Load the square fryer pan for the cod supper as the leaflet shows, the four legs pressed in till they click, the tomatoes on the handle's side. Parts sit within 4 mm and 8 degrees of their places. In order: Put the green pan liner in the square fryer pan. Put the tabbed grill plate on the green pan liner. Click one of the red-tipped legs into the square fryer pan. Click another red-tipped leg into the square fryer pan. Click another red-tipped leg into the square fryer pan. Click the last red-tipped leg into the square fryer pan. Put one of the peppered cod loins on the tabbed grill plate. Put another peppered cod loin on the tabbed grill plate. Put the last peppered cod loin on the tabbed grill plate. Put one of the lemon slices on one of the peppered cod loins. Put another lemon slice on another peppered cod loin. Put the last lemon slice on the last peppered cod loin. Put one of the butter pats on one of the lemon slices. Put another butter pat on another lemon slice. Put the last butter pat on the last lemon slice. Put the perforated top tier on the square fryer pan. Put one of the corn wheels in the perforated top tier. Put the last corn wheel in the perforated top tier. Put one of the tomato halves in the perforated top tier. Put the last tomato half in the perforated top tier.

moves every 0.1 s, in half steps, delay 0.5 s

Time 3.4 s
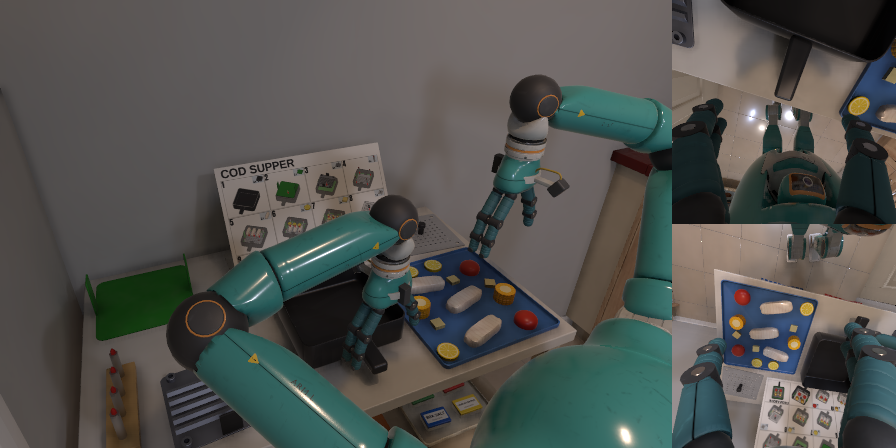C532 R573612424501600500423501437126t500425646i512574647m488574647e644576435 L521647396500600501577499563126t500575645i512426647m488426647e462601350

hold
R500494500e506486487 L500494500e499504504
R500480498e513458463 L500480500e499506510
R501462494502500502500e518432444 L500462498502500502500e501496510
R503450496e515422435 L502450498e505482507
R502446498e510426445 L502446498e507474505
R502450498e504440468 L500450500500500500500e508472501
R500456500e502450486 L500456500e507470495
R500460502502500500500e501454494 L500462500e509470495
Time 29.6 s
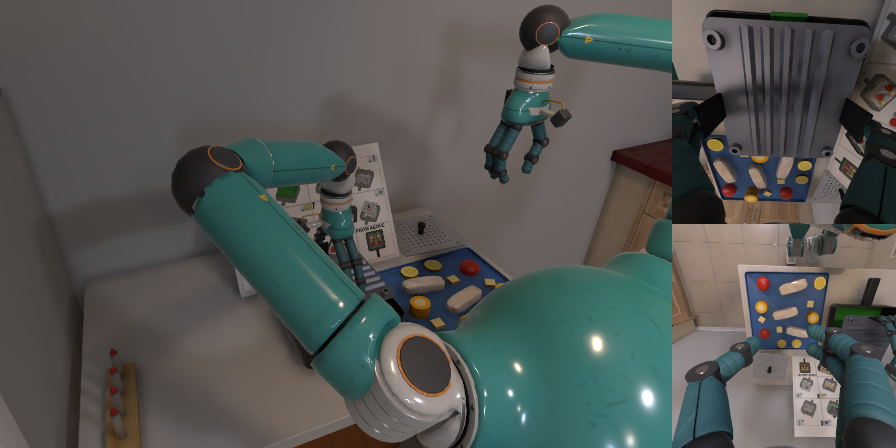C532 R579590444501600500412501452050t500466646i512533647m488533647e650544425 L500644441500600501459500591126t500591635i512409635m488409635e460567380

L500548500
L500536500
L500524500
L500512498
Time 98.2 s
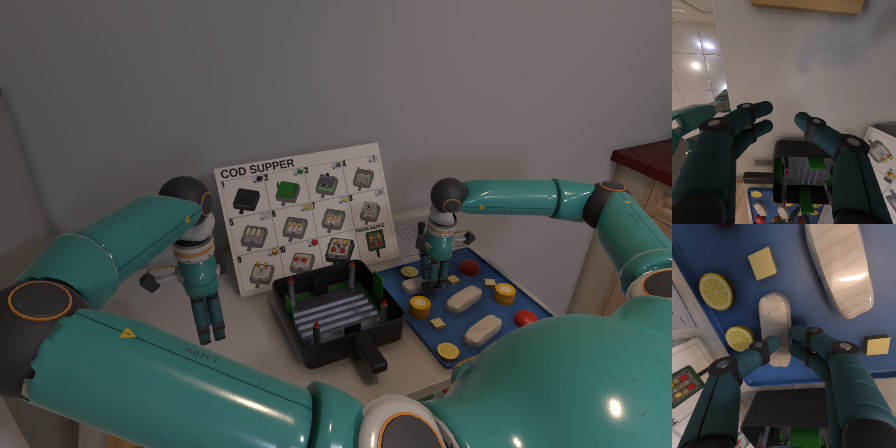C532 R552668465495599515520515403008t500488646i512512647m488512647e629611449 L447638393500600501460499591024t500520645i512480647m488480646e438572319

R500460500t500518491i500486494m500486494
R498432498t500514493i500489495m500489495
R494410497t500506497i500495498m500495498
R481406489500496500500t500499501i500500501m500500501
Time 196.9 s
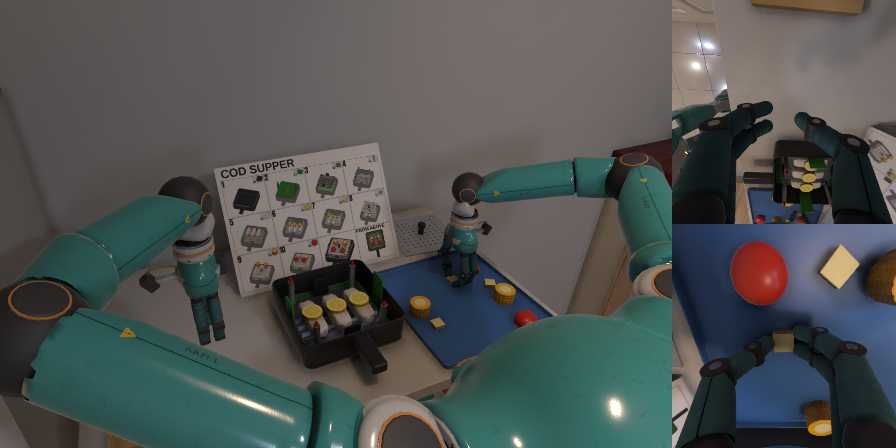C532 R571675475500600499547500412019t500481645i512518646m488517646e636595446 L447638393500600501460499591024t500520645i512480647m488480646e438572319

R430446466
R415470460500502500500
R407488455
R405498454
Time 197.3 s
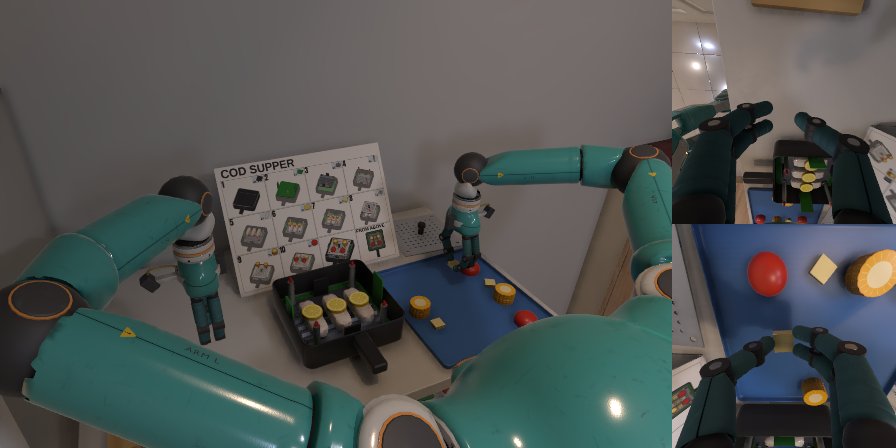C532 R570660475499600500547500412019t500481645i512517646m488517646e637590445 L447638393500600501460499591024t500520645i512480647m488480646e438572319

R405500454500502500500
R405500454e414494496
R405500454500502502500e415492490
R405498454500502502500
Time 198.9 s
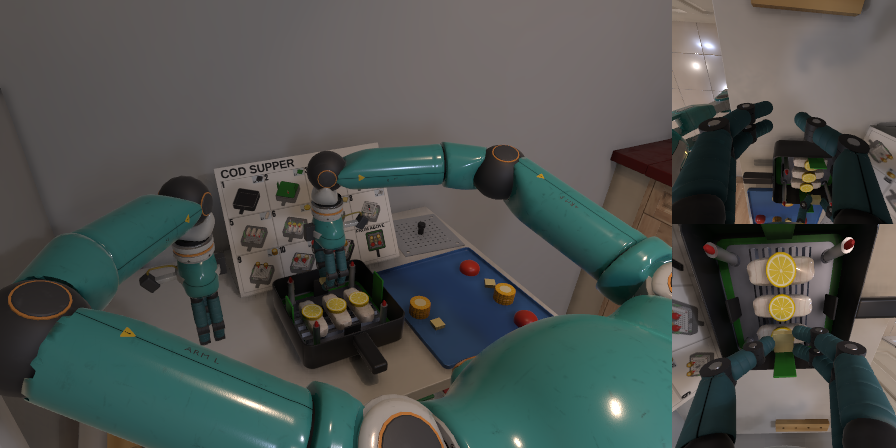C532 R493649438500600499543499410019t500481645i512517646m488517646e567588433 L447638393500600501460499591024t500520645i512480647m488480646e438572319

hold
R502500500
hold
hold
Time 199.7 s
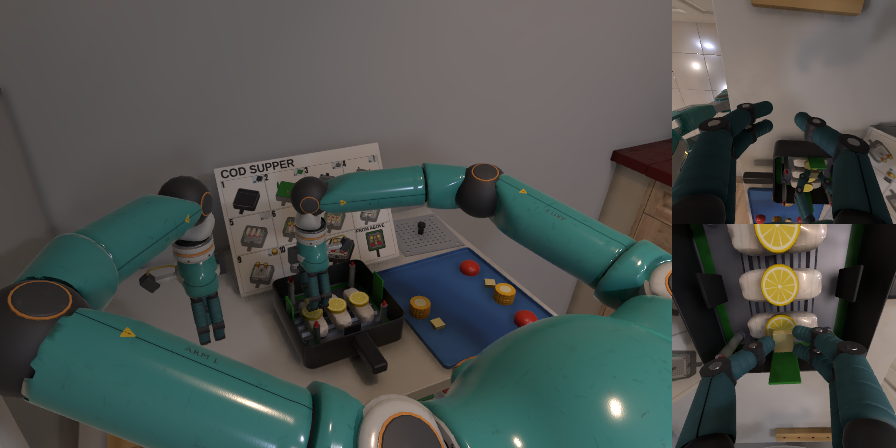C532 R487659436499600499542500409019t500481645i512517646m488517646e562594430 L447638393500600501460499591024t500520645i512480647m488480646e438572319

R502520500
R500512500
hold
hold
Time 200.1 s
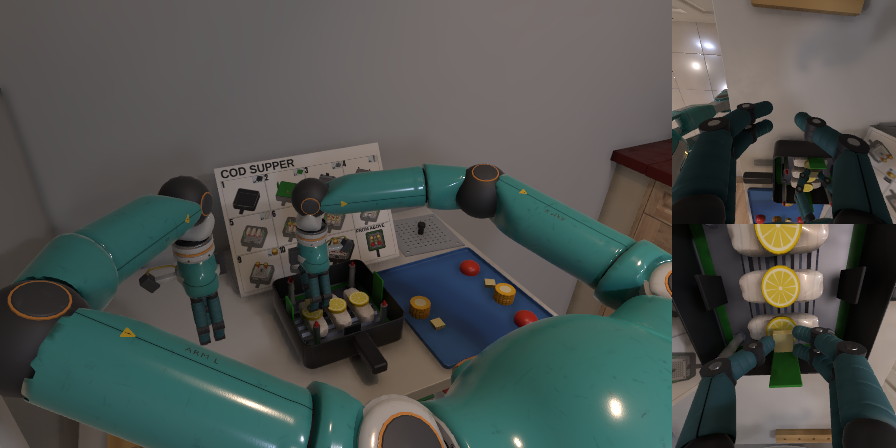C532 R488661436499600499542500409019t500481645i512517646m488517646e562594430 L447638393500600501460499591024t500520645i512480647m488480646e438572319

Rt500505499i500496499m500495499
Rt500502500i500498500m500498500
Rt500499500i500501500m500501500
Rt500498500i500502500m500502500
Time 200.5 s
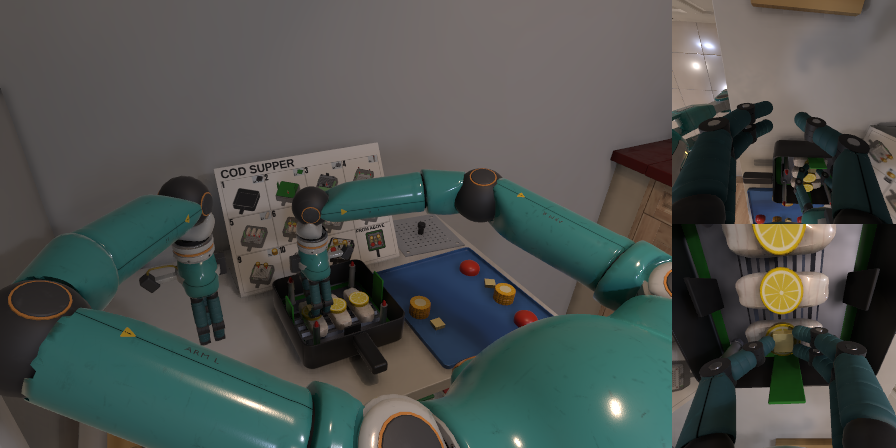C532 R488664436500600500542500409019t500481645i512517646m488517646e562596430 L447638393500600501460499591024t500520645i512480647m488480646e438572319

Rt500497500i500504500m500504500
Rt500496500i500505500m500505500
Rt500495500i500505500m500508500
Rt500497500i500504500m500508500
hold
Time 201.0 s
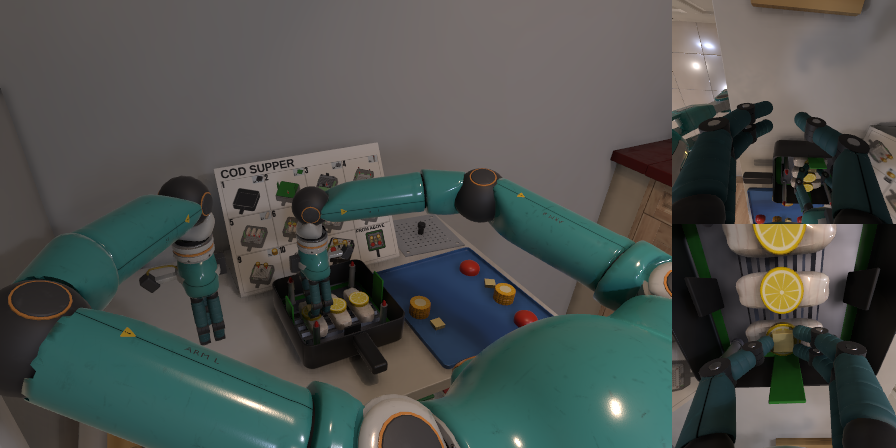C532 R488664436500600500542500409021t500479645i512518647m488517647e562596430 L447638393500600501460499591024t500520645i512480647m488480646e438572319

Rm500501500
R500496500m500499500
R502480500m500498500
R506460503
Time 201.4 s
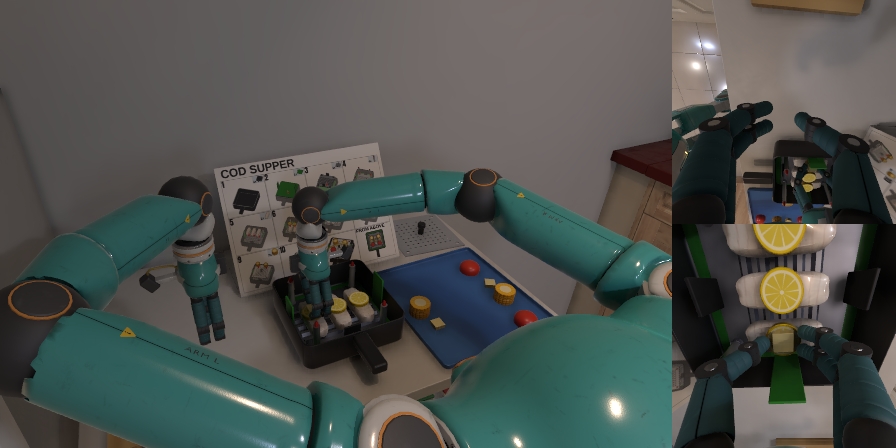C532 R488664436500600500542500409031t500475646i512523647m488523647e562596430 L447638393500600501460499591024t500520645i512480647m488480646e438572319

R525440510500496500500
R550434517498492500500
R577450527498484500500
R593478531500478500500
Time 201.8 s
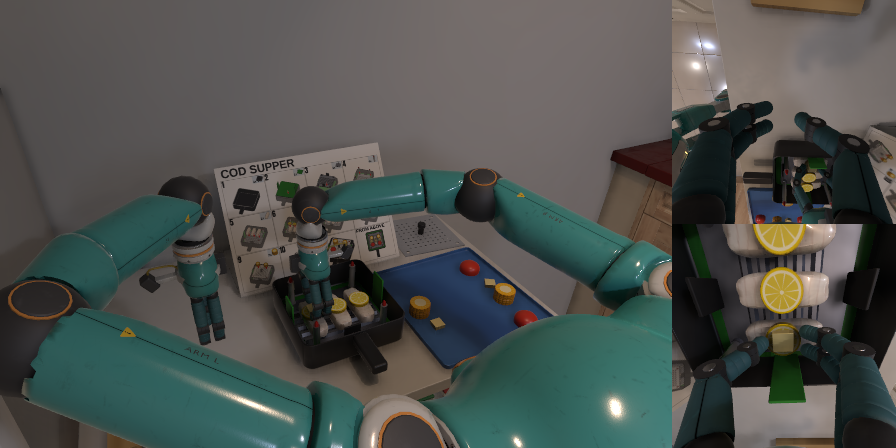C532 R488664436500600500542500409034t500474646i512525647m488526646e562596430 L447638393500600501460499591024t500520645i512480647m488480646e438572319

R598494534500476500500
R600498536498476498500
R598500534498476498500e593492527
R600500534500474500500e596492522
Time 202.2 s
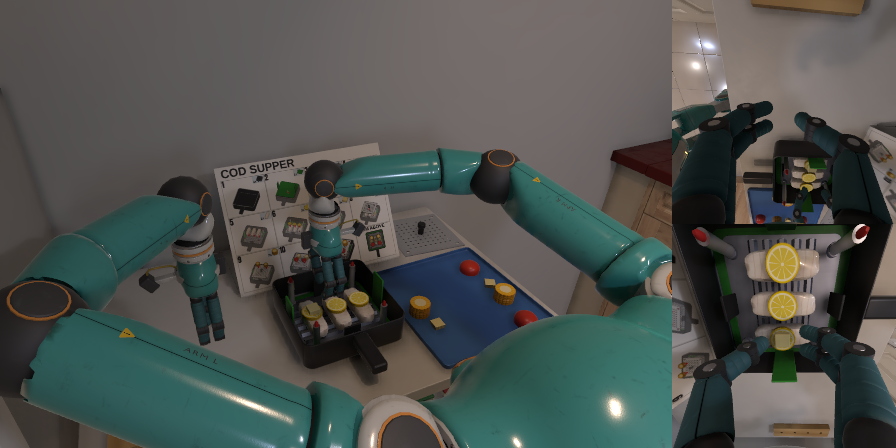C532 R496651439499600500546500411034t500474646i512525647m488525646e568589434 L447638393500600501460499591024t500520645i512480647m488480646e438572319

R598500534500474500500e593498515
R598502536498476498500e596498507
R600500536498476500500
R600502534498476500500
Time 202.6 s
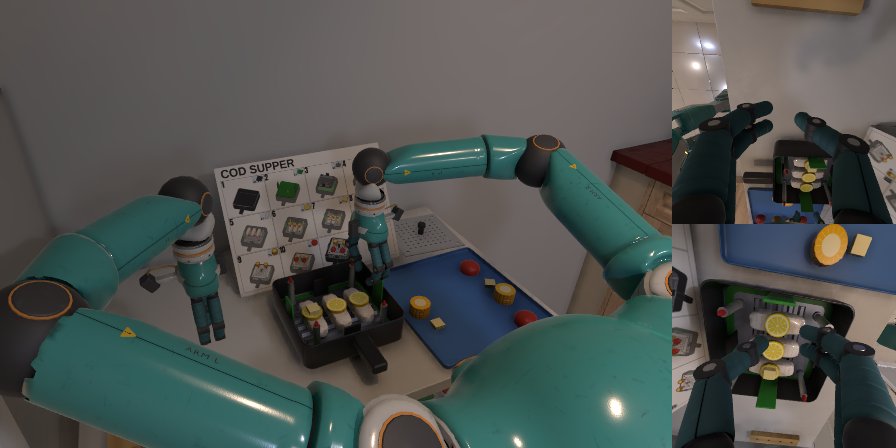C532 R518649447499600500562500421034t500474646i512525647m488525646e590586443 L447638393500600501460499591024t500520645i512480647m488480646e438572319

R600498534500476500500
R598500534500476498500
R598500536500474498500
R598502536500474500500
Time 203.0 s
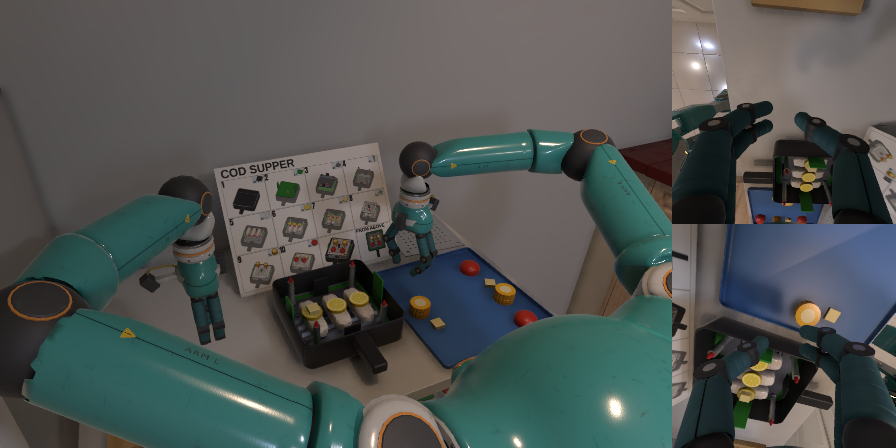C532 R540649454499600499576500435034t500474646i512525647m488525646e612584447 L447638393500600501460499591024t500520645i512480647m488480646e438572319

R598506534500476500500
R597514532500476498500e569500471
R579530527500478500500e550502475
R560548521498480500500
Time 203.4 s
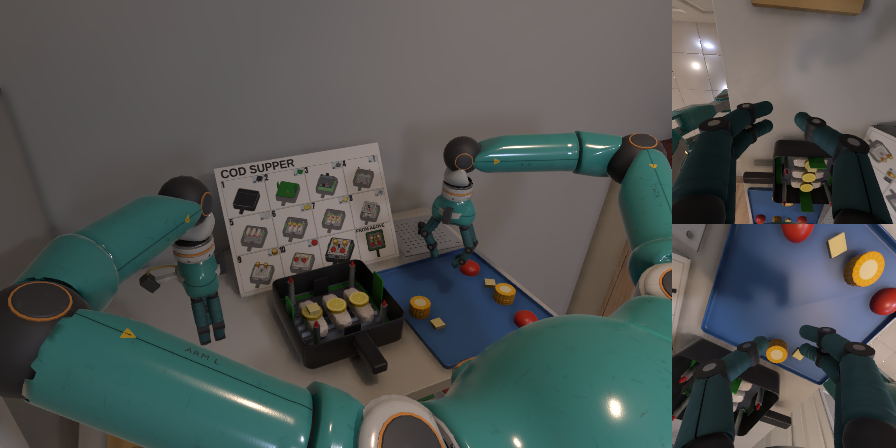C532 R562649462499600499587500450034t500474646i512525647m488525646e632586445 L447638393500600501460499591024t500520645i512480647m488480646e438572319

R538564513498482498500
R521564509500484500500
R510552503502488500500
R504534501502492500500
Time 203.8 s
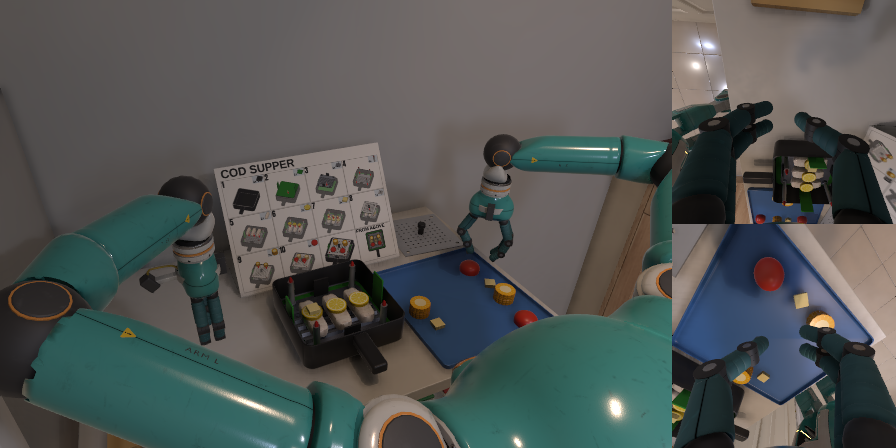C532 R584652469499600499595501467034t500474646i512525647m488525646e650587439 L447638393500600501460499591024t500520645i512480647m488480646e438572319

R500518500
R498506500500498500500
hold
R500500500
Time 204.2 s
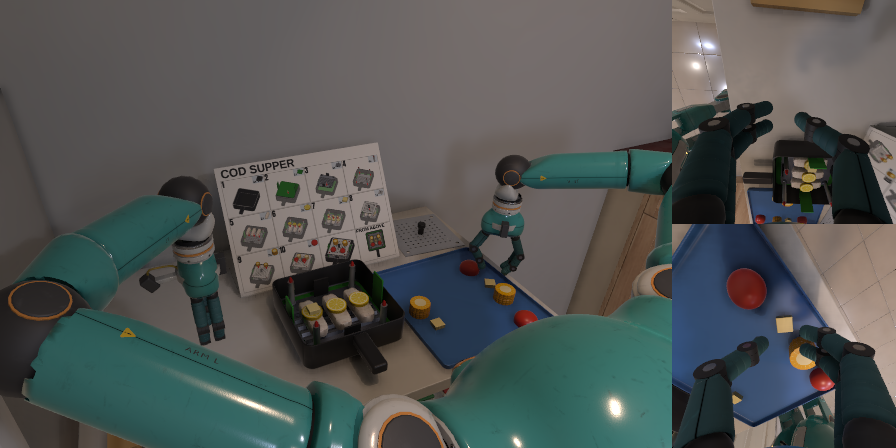C532 R592665471499600498598500480034t500474646i512525647m488525646e655590437 L447638393500600501460499591024t500520645i512480647m488480646e438572319

hold
hold
R500514502
R502530502
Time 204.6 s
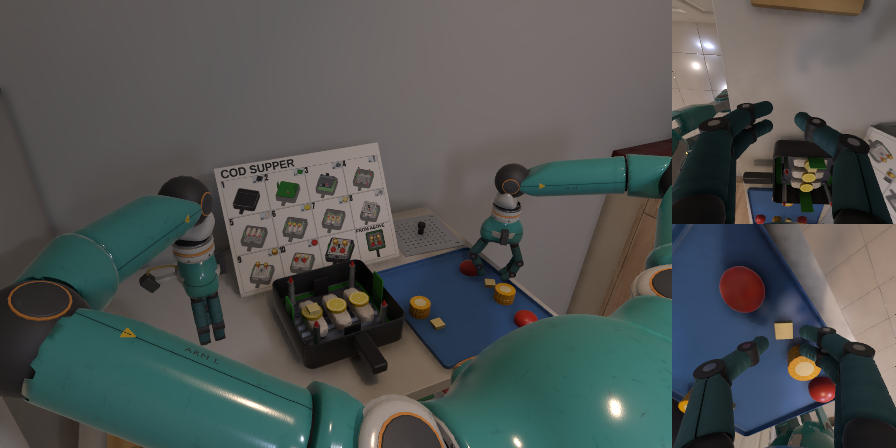C532 R592668471499600499599500483034t500474646i512525647m488525646e655592437 L447638393500600501460499591024t500520645i512480647m488480646e438572319

R502532502
R502524502
R502514500
hold
R498502500
hold
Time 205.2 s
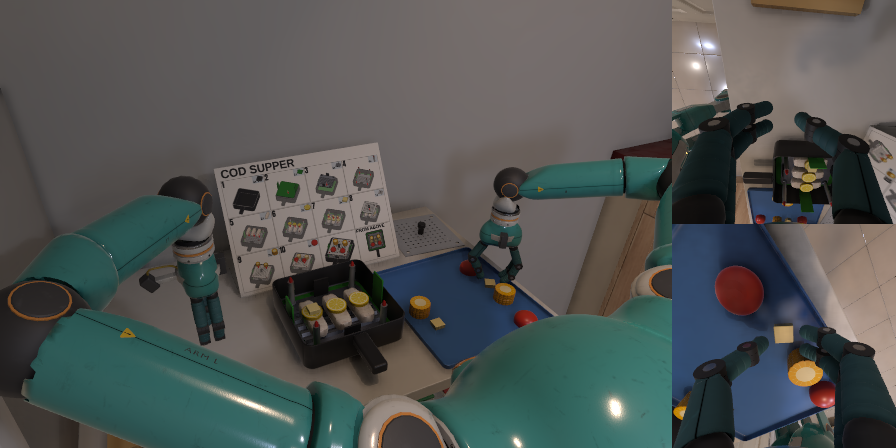C532 R592671472500600499599500483034t500474646i512525647m488525646e654593438 L447638393500600501460499591024t500520645i512480647m488480646e438572319

Rt500504500i500496500m500496500
Rt500505500m500495500
Rt500505500i500495500
R500502500t500505500i500496500m500495500
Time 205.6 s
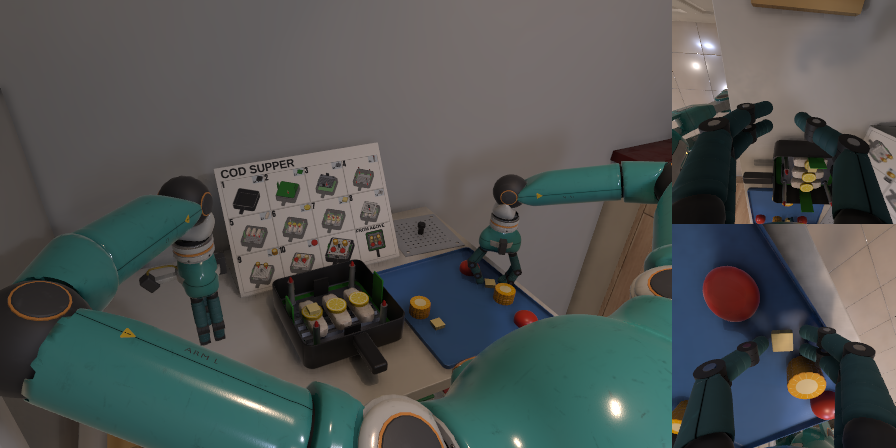C532 R592675472500600499599500483034t500474645i512525646m488525646e654594438 L447638393500600501460499591024t500520645i512480647m488480646e438572319

Rt500505500i500496500m500495500
Rt500505500i500496500m500495500
Rt500500499i500495500m500501500
Rt500503498i500499499m500498499
Rt500507498i500497499m500496499
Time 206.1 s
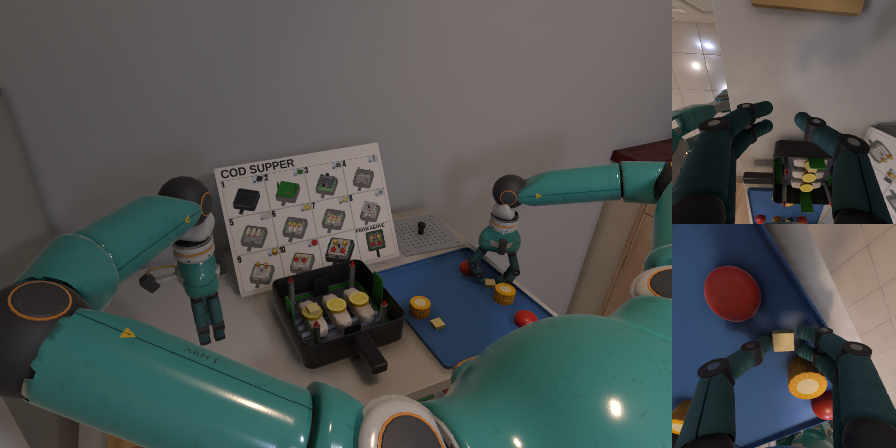C532 R592675472499600499599500483025t500479645i512521646m488521646e654594438 L447638393500600501460499591024t500520645i512480647m488480646e438572319

Rt500510497i500496498m500493498
R500498500i500495499
R500482500i500494498
R500456500
